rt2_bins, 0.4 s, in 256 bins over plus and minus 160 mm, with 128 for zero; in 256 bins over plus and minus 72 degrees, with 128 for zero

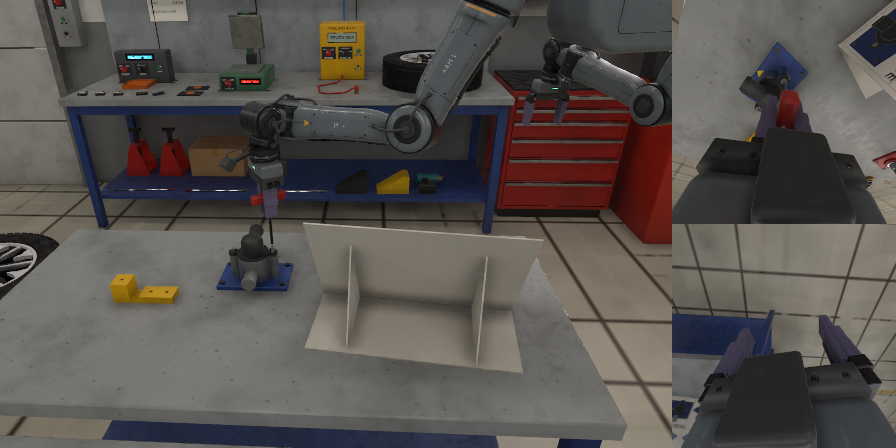R 527 -170 1101, 9 1 -100, 0 -100 -1, 94. L 182 691 1050, 0 0 -100, -96 -30 0, 22. Base. Camera -866 709 1554, 87 -14 -47, -17 -98 -2

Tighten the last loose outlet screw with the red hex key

0 128 128 128 128 128 128 0 128 128 121 128 128 128 255 128 128 128
